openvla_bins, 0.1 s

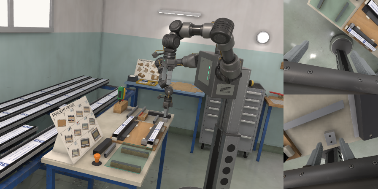R 201 169 2265, -10 96 24, 35 -19 92, 43. L 133 -79 1483, -11 96 25, -13 -26 96, 110. Base. Camera 1593, 11 -96 -25

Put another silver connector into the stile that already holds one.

127 136 130 128 128 128 100 128 128 128 128 128 128 255 128 128 128
